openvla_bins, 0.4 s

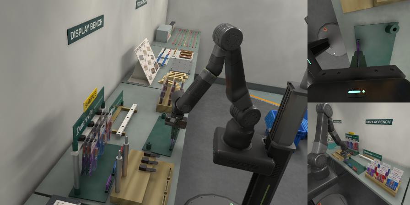R 107 181 1399, -10 88 47, -96 -21 19, 3. Base. Camera 880, 10 -88 -47

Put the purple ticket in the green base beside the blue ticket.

128 132 134 128 128 128 0 128 128 128
